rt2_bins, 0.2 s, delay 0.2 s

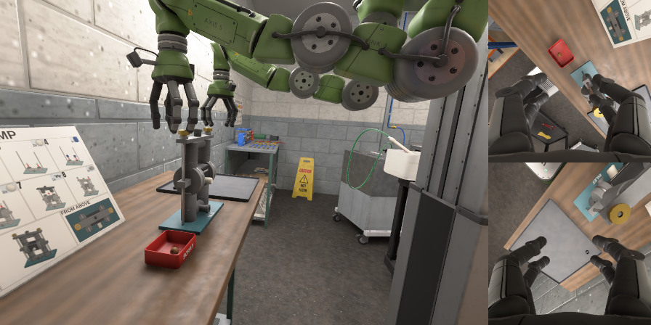R 560 -243 292, 0 1 -100, 71 71 0, 70, tips 18 -43 147, 18 43 146, -18 43 146, -18 -43 147. L 571 130 292, 0 -1 -100, 77 -64 0, 70, tips 18 43 147, 18 -43 147, -18 -43 146, -18 43 146. Base. Camera 334 649 318, 14 -97 -18, -99 -15 6

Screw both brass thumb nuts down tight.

0 126 115 127 128 128 128 113 128 128 128 128 128 128 128 128 128 128 128 128 126 141 126 128 128 128 113 128 128 128 128 128 128 128 128 128 128 128 128 128 128 128
